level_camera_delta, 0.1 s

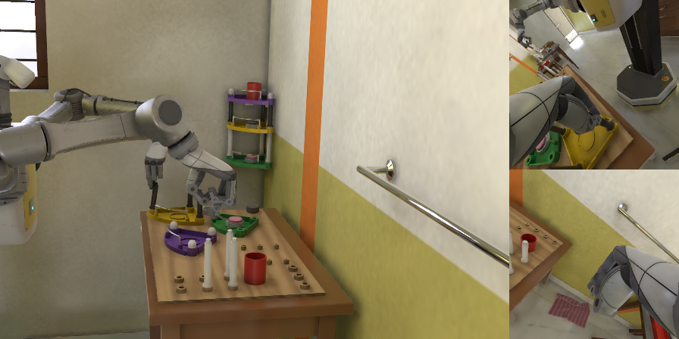R -72 383 1278, 0 100 0, 98 0 20, 0, tips 22 48 87, 19 51 134, 6 47 80, -11 43 72. L -333 546 2138, -1 100 -2, 6 2 100, 0, tips 18 -45 132, 19 -57 134, 7 -48 70, -11 -45 63. Base. Camera 663, 1 22 98, 100 -3 0

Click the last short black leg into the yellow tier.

R500500500t500500500i499501500m500500499r500500500 L501496498t499506502i499495502m499501510r500502508 B500500500
